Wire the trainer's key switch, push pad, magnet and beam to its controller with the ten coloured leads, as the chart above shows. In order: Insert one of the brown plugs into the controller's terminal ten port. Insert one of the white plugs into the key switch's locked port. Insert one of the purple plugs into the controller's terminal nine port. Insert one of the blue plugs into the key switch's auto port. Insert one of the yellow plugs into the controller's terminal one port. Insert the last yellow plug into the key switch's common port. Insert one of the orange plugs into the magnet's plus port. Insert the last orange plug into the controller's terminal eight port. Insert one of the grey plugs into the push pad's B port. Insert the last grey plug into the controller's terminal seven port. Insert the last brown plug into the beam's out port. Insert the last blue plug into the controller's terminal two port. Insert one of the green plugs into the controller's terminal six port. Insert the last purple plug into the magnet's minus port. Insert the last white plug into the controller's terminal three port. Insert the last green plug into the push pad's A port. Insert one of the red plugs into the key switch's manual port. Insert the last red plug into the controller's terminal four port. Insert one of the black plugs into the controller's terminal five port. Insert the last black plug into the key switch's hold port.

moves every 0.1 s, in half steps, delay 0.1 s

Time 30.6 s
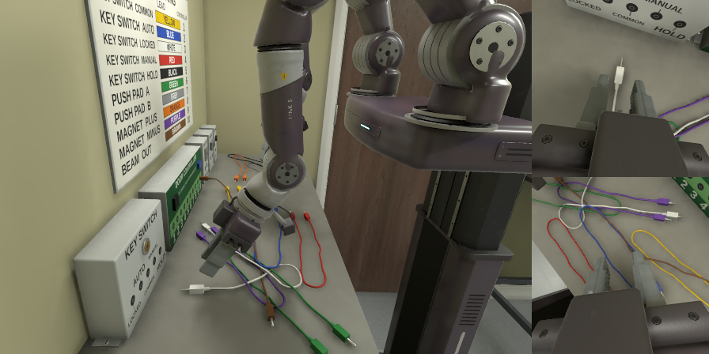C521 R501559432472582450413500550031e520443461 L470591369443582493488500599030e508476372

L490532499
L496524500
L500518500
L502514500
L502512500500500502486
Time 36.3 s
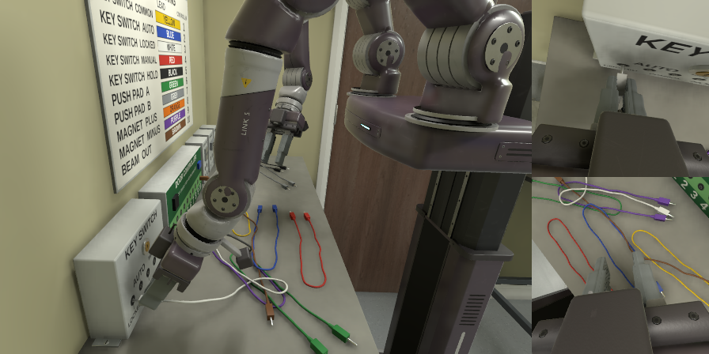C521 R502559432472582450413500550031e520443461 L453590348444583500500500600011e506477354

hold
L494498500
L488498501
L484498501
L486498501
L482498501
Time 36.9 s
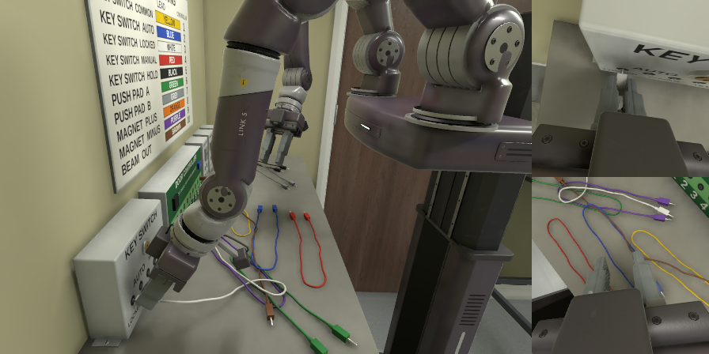C521 R502559432472582450413500550031e520443461 L452590348444583499500501600011e506477354

L480498502
L478498500
L478498500
L480498502
L476498500
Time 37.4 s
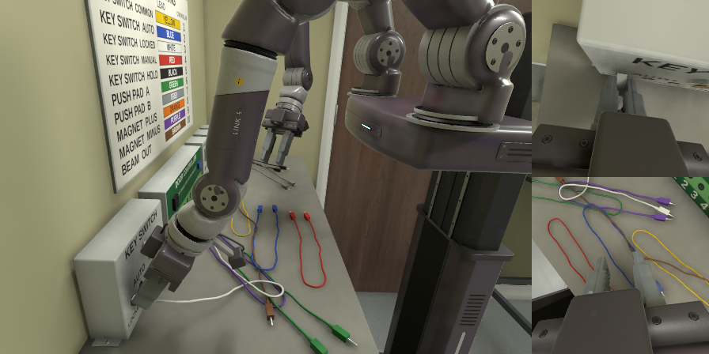C521 R502559432472582450413500550031e520443461 L450590348445584500500500600011e505478355

L474498500500500504500
L472498500
hold
hold
L482498501
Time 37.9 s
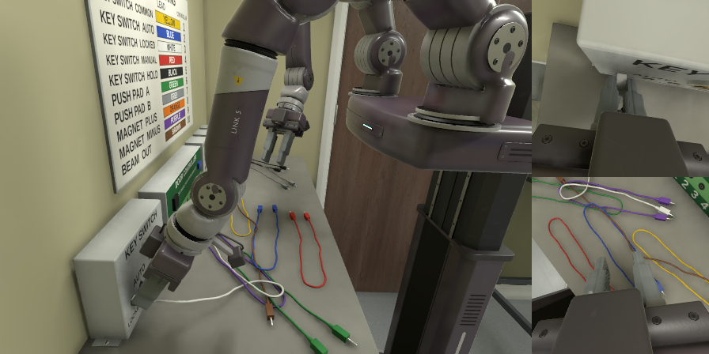C521 R503558432472582450413500549031e520443461 L450590348446584500500500600011e505478355

L492498501500500506510
L494496500
hold
hold
hold
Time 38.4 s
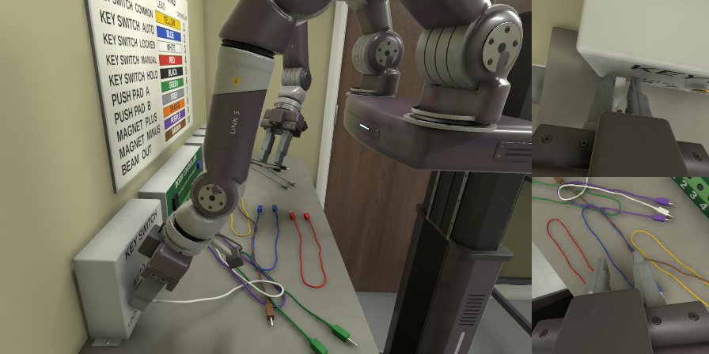C521 R501559432472582450413500550031e520443461 L449590348444583500500500600020e505477354

hold
L502500502
R500500500500504500500 L504498502
R487504493500520500500 L516482501
R471510484500540502500 L532462499
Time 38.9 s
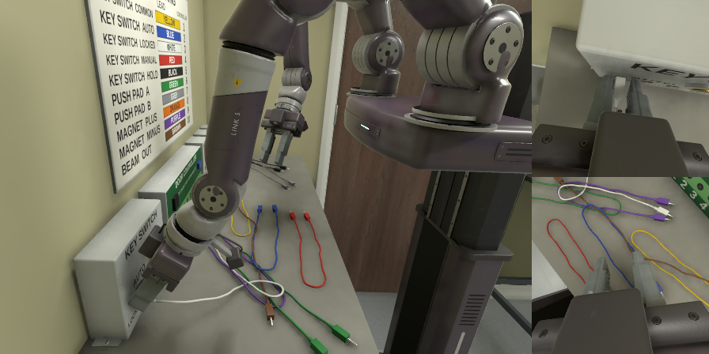C521 R501559432471582451414500550031e520443461 L449590348444583500500500600021e505478354

R460514477502558502500 L554444500500502500500
R454518474502570500500 L574436498500508498505
R448518472502578500500 L594434497499520492500
R448518474502578502500 L608438492501534488504
R448518476502578502500 L615446487499550482500
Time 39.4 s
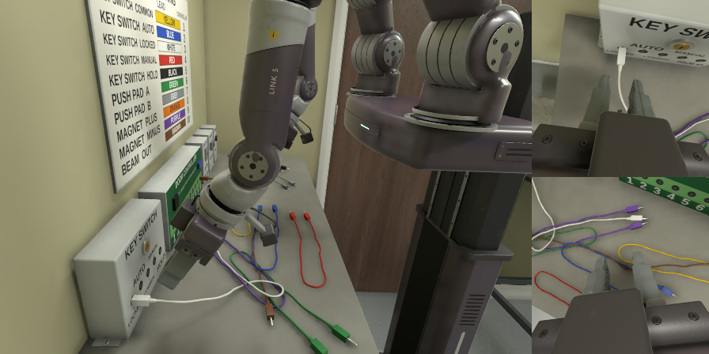C521 R489563425449582475456501590031e524448439 L467575347446584504509501600030e517458349

R450520476502578502500 L621456484496562478500
R452520474502580502500 L617464483494564478500
R456518473502580502500 L603470482494556480500
R460518473502578502500 L565482489495534488500
R460522473502578502500 L528492498498514494500
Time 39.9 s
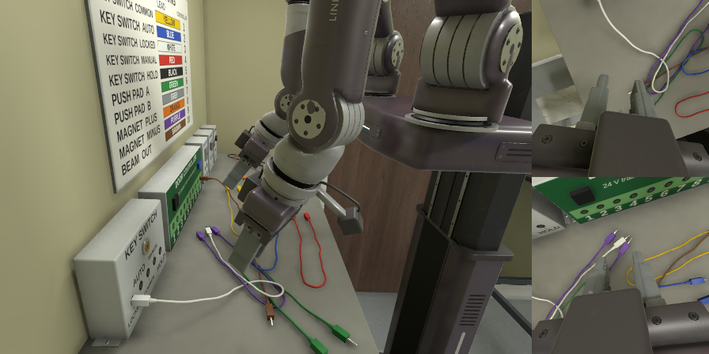C521 R476568418444582511518500598031e523455424 L493565342466592521552500585030e526445339

R462534475500578502500
R466548475500574500500
R478564480500556500500
R489568487498534500500
R498546496498516502500 L504498504
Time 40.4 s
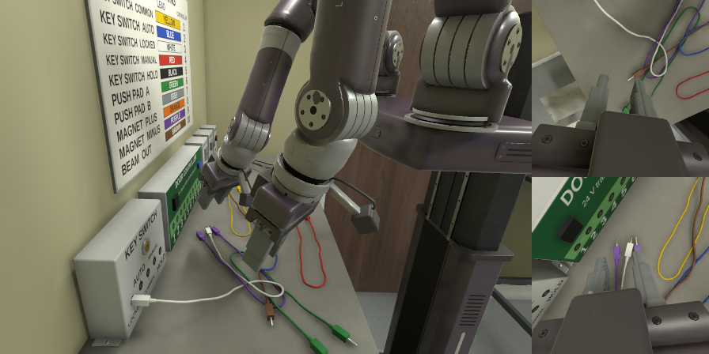C521 R466579410462582543574499567031e517475412 L496565342470593521557500582030e527444338

R500516500
hold
hold
hold
hold
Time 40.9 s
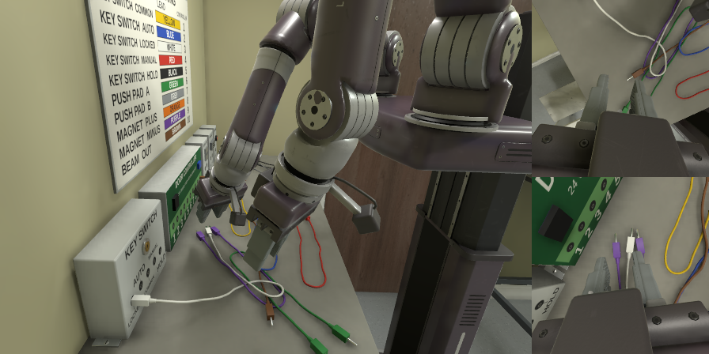C521 R466585409465582545579500562031e516482411 L497565342470593521557500582030e527444338

R500498504
hold
hold
hold
R493510492500510500500
R489520487500518500500
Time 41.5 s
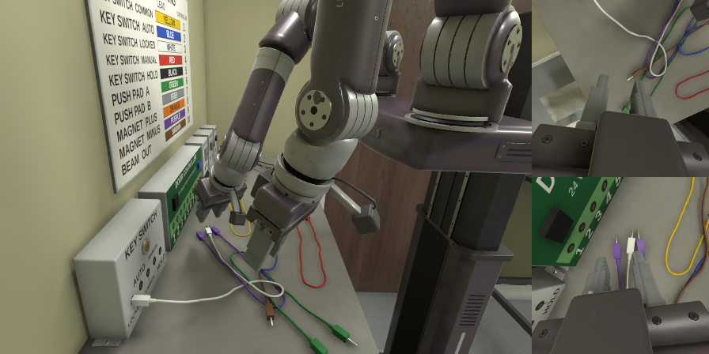C521 R465585410465582545579500562031e516482411 L497565342470593521557500582030e527444338

R493516491500514500500
hold
hold
R502498502
hold
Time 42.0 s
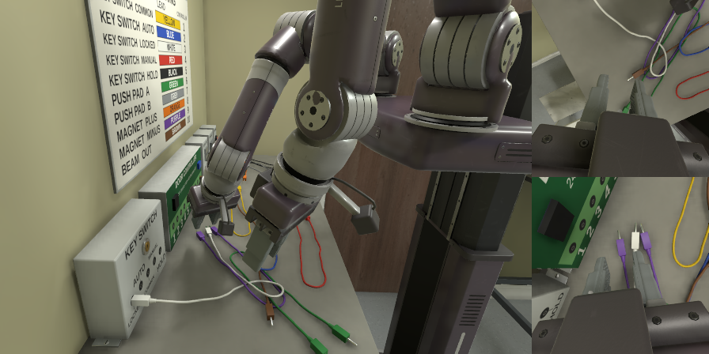C521 R463588407469582548584500554031e515489411 L496565342470593521557500582030e527444339

R500500504500500500487
R491510517
R482522529500502500485
R484530527
R491532517
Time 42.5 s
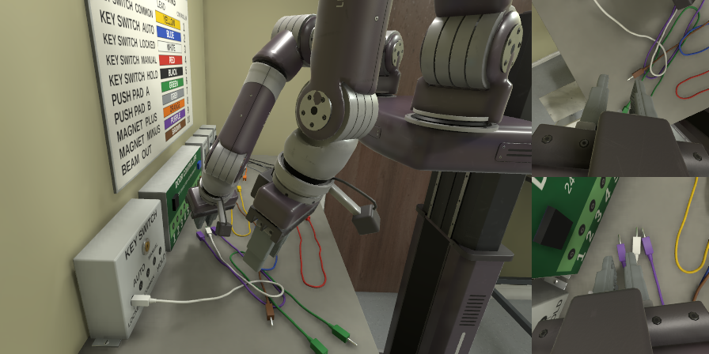C521 R461591410469582548584500554015e513492412 L497565342470593522557500582030e527444338

R499526508
R502518504
R502514502
R502512502
R502510502
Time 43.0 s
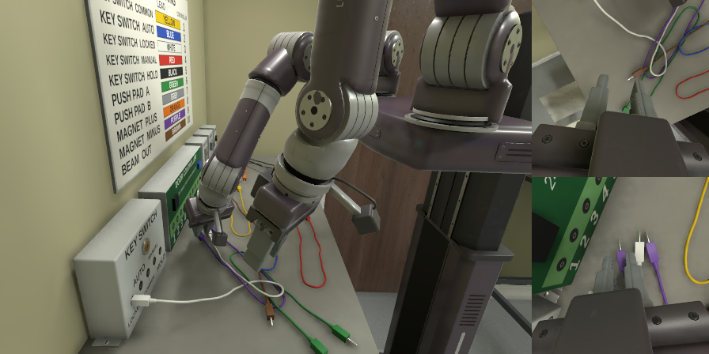C521 R460597412469582549584500554015e512498414 L497565342470593522557500582030e527444338

R502508502
R502506502
R502506502
hold
hold
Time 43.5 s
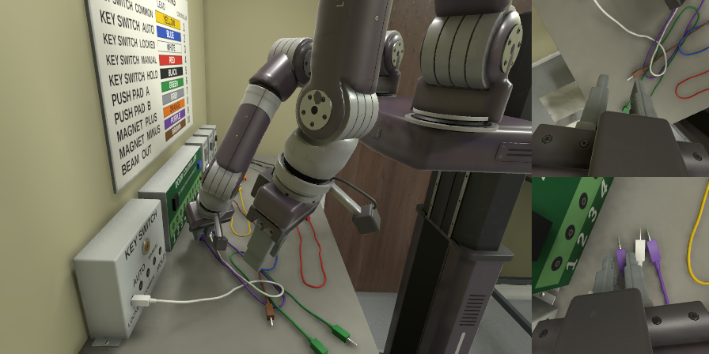C521 R460599412469582549584500554015e512501414 L497565342469593521557500582030e527444338

R502504504498500500486
hold
R500504506500500500500
hold
hold
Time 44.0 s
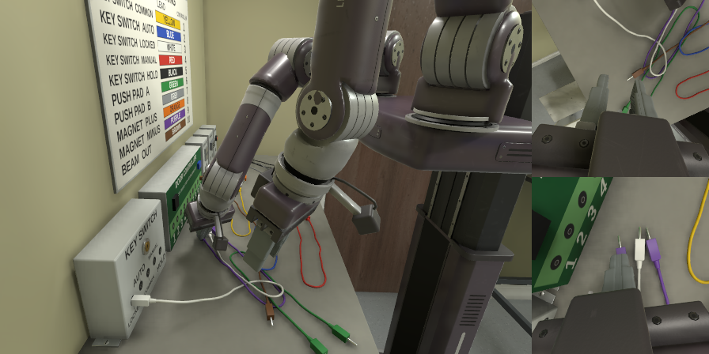C521 R460599412469582548584500554000e512501414 L497565342470593522557500582030e526444338

hold
hold
R502498506500500500514
R502494506500498500500
hold
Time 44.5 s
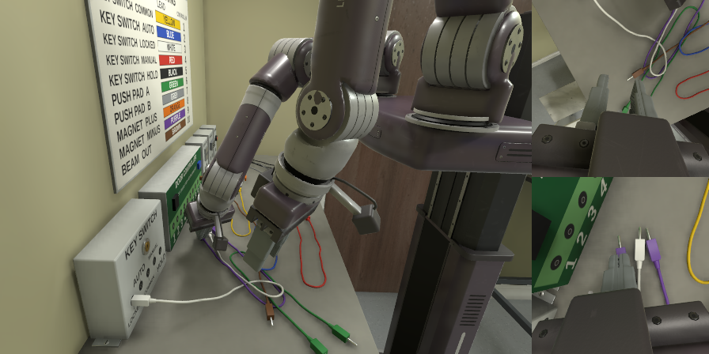C521 R460599412469582548584500554014e512500414 L497565342470593522557500582030e526444339

hold
R502502502
R502506502
R502510504
R500512506
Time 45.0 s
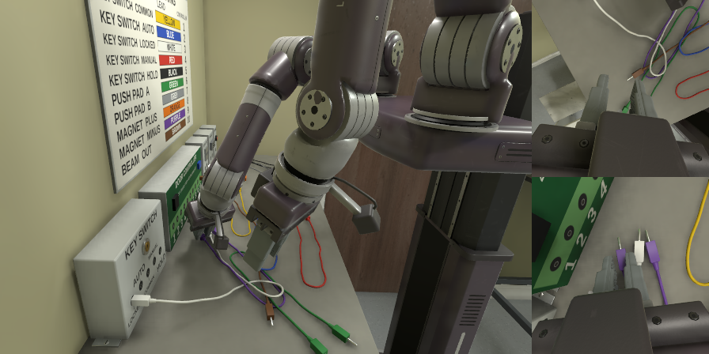C521 R460599412469582548584500554015e512500414 L497565342469593521557500582030e527444338

R499512508
R497512510
R497512512
R497514512498500500485
R497514512
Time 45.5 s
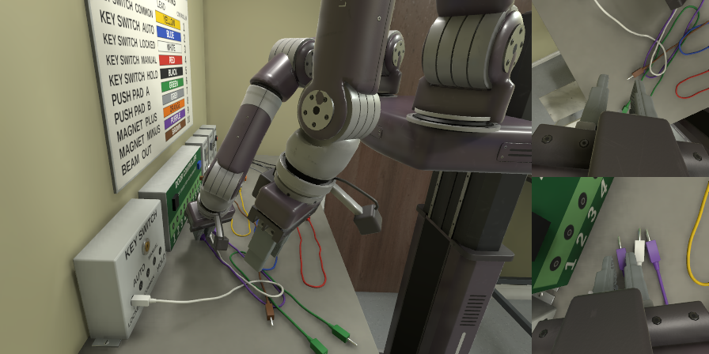C521 R460599412469582548584500554015e512501414 L497565342469593522557500582030e526444338

R497514512500500500500
R499512512
hold
hold
hold
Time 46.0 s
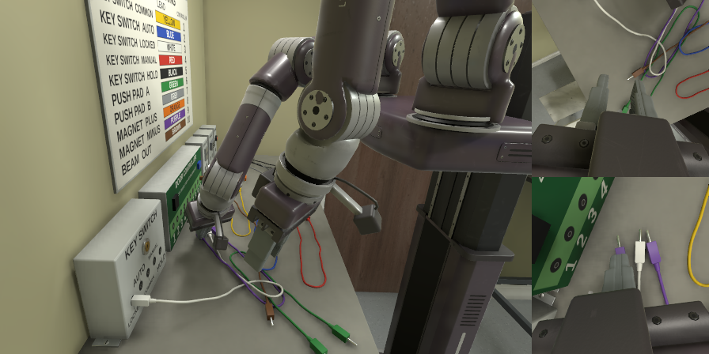C521 R460599413468582548584500554000e512500414 L497565342469593522557500582030e526444339

R502500504500500498520
R504488498
R504484496500500500500
R504486496
R506492500
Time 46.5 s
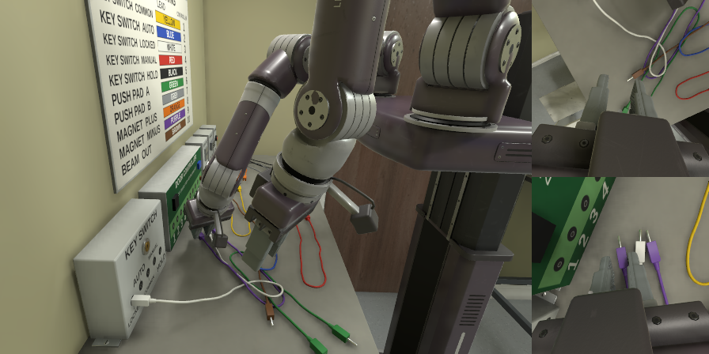C521 R460598412469582548584500554020e512498414 L496565342470593521557500582030e527444339

hold
hold
hold
R498506504
R498512504
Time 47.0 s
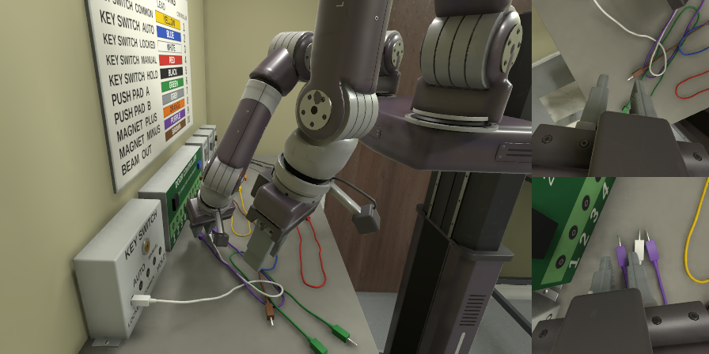C521 R460597412469582548584500554020e513498413 L497565342470593521557500582030e527444339

R500514504
R500510504
R500508504
R500506504
R500504506
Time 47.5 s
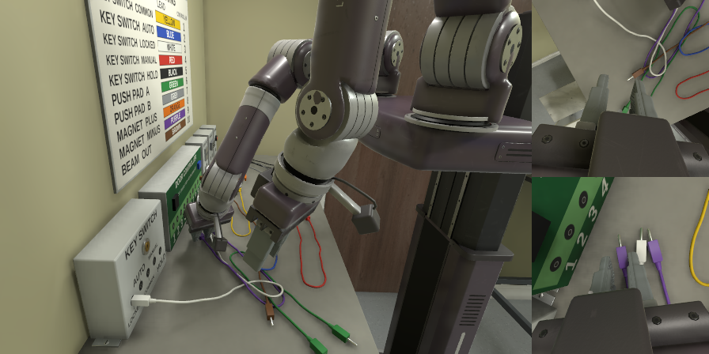C521 R460600412469582548584500554020e512501414 L497565342470593521557500582030e527444338

R499504508
R497504512
R495504512500498500480
R499504512
hold
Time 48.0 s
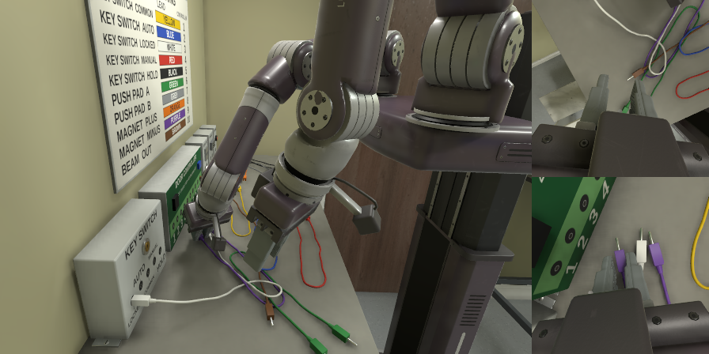C521 R459600413469582548584500555011e512502415 L497565342470593522557500582030e526444339

R505502508
hold
hold
hold
R517476509
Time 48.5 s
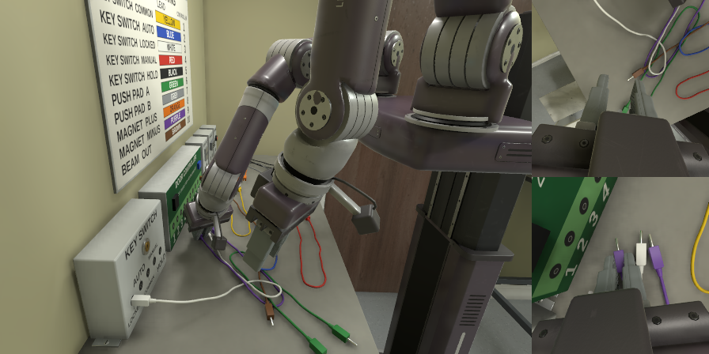C521 R459600414468582548583500555011e512501415 L497565342470593522557500582030e527444339

R531450516500496500500
R534428527500488500500
R534426544502482500500
R527432560502476500500
R522442573502470500500
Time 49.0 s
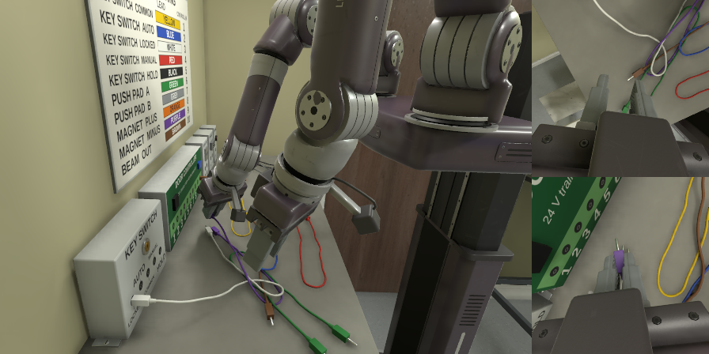C521 R466587421463582544577501564011e513482415 L497565342470593522557500582030e527444338

R516454581500464500500
R513462583500462500500
R513468585502462500500
R515474585502462500500
R513480585500460500500
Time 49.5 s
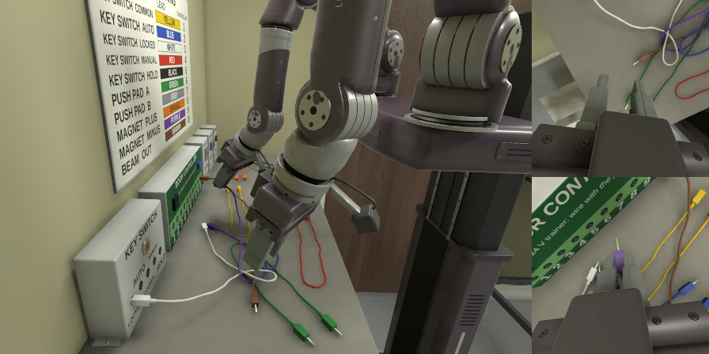C521 R469576442450581530552500585011e512464430 L497565342470593522557500582030e527444338

R513486585500460500500e481480594
R513490585500460500500
R511496583498458502500
R498500580498460502500
R482502576498462502500
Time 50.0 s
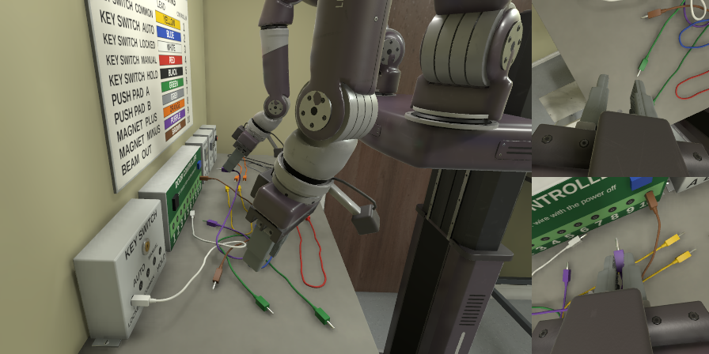C521 R471574467441581508514500599011e508459462 L497565342470593522557500582030e526444338

R460506555500472500500
R452508532500484500500
R467504513
hold
hold
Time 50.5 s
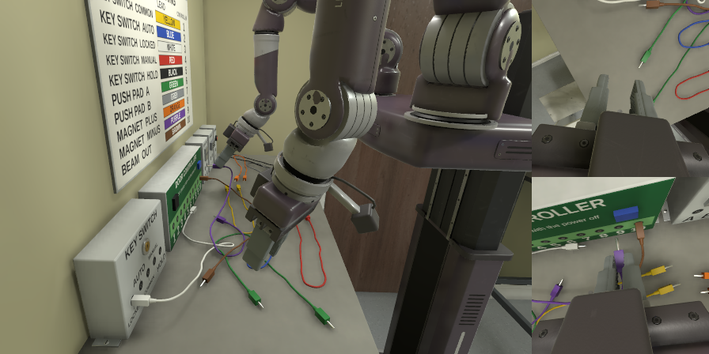C521 R463576475441581500501500600011e507461474 L496565342470593521557500582030e526444338

hold
hold
hold
hold
R496522502
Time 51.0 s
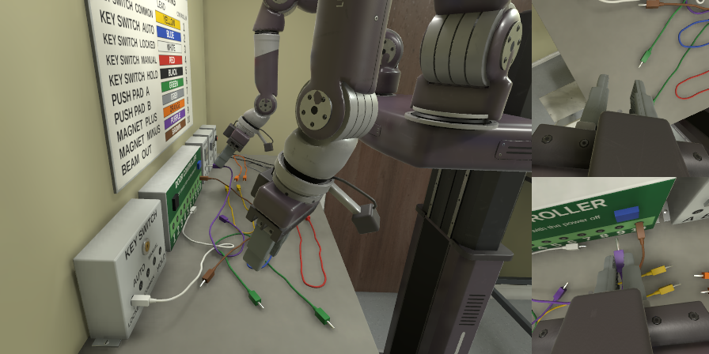C521 R463576475441581500501500600011e507461474 L497565342470593521557500582030e526444338

R492544503
R488554503500502500500
R484550503
R480538502
R476524502
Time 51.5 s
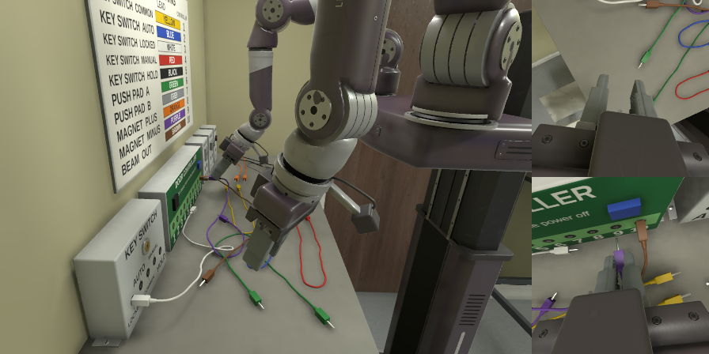C521 R459587476441581501501500600011e503471474 L496565342470593521557500582030e526444338

R478512502
R482504501
R482500501
R484498501
R488498501
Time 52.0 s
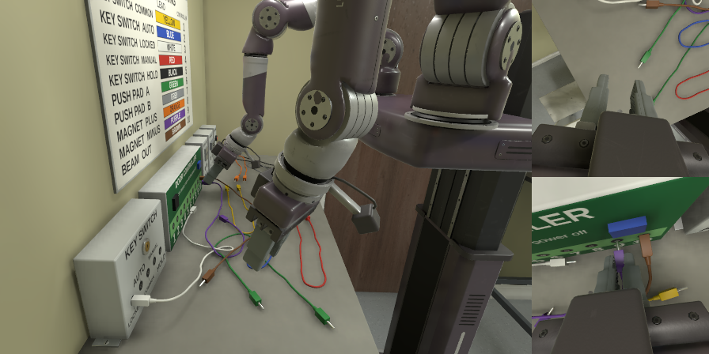C521 R454590476441581501501500600011e501476474 L497565342470593521557500582030e526444338

hold
hold
hold
hold
hold
R494498500
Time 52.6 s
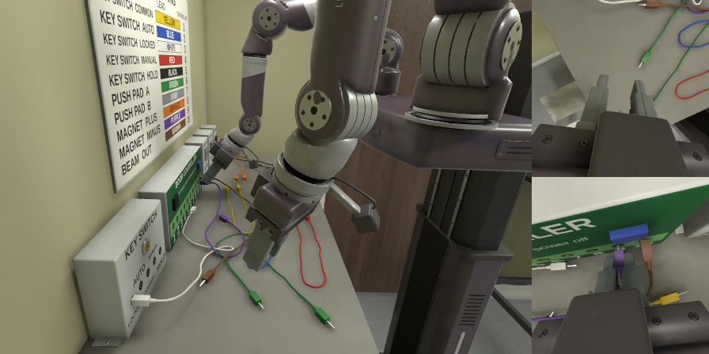C521 R453590476441581501502500600011e500476473 L497565342470593521557500582030e526444338

R488496501
R484498501
R480498502
R478498502
R476498502
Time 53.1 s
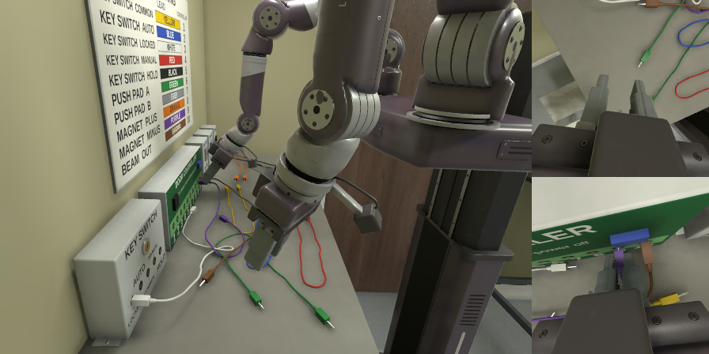C521 R452589476442582501502500600011e500476473 L497565342469593521557500582030e526444338

R478498502
R478498502
R474498502
R472498502
R470498500
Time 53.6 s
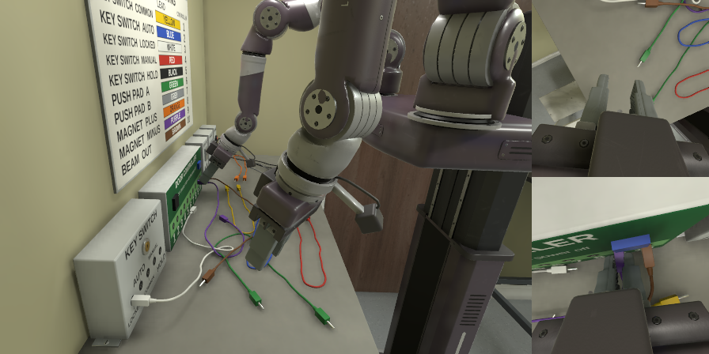C521 R451589476443582501501500600011e500476473 L497564342469593521557500582030e526444338

hold
hold
R480498502
R490498501499502508510
R492498501
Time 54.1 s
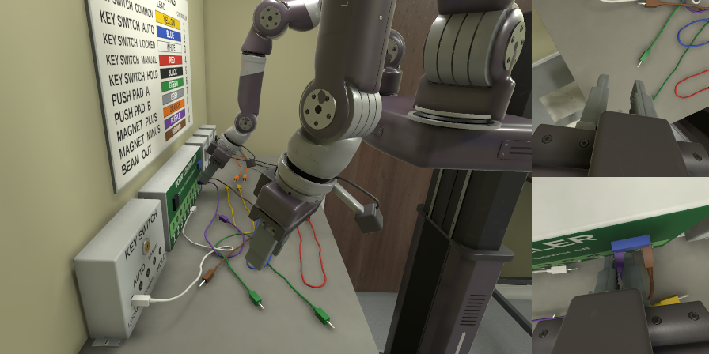C521 R451589476443582501502500600011e500476473 L497565342469593521557500582030e526444338

R500502500500500502500
hold
hold
hold
hold
hold
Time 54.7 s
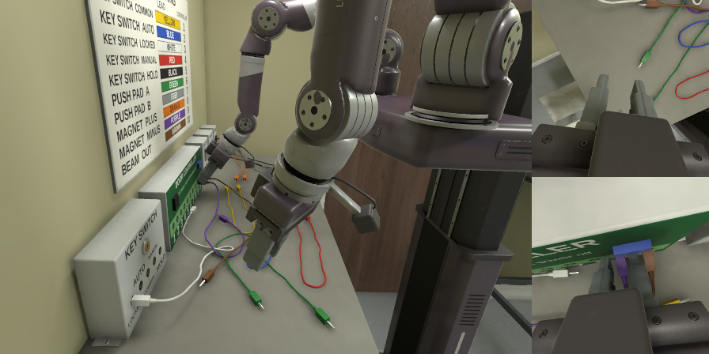C521 R450589475441581501502500600021e500476473 L496565342470593521557500582030e526444338

hold
hold
R504500502
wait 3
R514482501 L489502519500480502500
R530462502 L477506538502458506500
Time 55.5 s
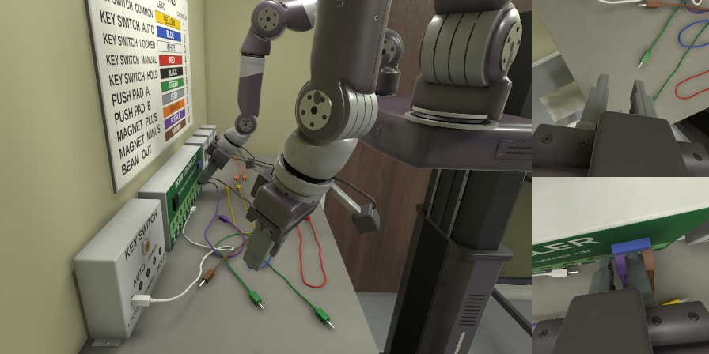C521 R450589476441581501502500600021e500475473 L496565342469593521556500583030e526444340

R548448504500498500500 L470510555503440508500
R565442509500494498503 L467512561501430510500
R580440518500488496500 L465512565499424510500
R586444527499478492504 L467512563499424510500
R590454543501464486500 L467512563497424510500
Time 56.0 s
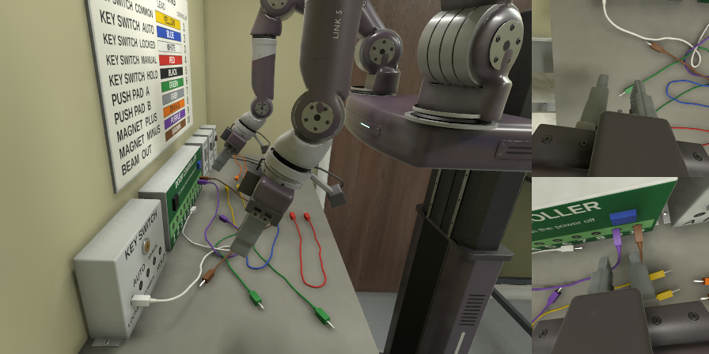C521 R464577477442581499498500600024e507462476 L488568356456590503508500600030e526448358

R589464555501454482500 L467512563495424510500
R587470563502450480500 L469512563493424511500
R587472565504448480500 L469514563493422511500
R583474562507452483500 L473526562493424511500
R574478552507458485503 L477540560493428509500
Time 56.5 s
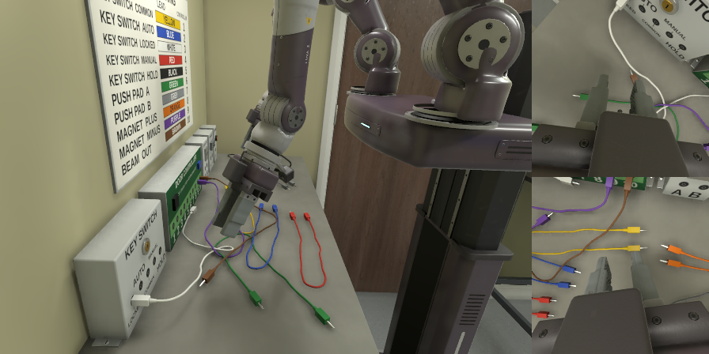C521 R486567491459589482460500591028e519448497 L478572373457585469442501582030e517455387

R547488530505474490500 L487558543494446504500
L494566527496464502500
L501546508498484502500
L502516498
L504500498502500502500
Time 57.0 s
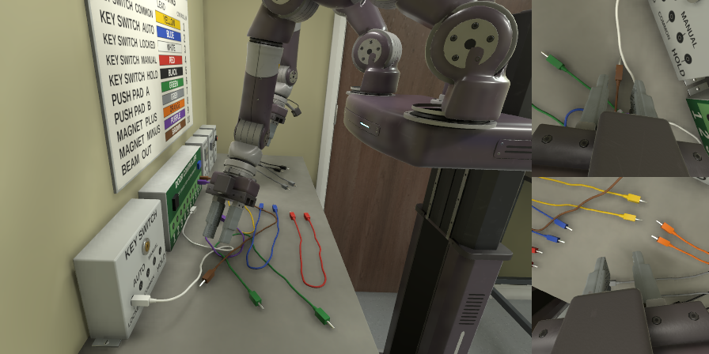C521 R496565499469593478442500582031e524444504 L474585384472582449413501550030e508472404

hold
hold
hold
R500496498 L500500494
R500496496 L499498492
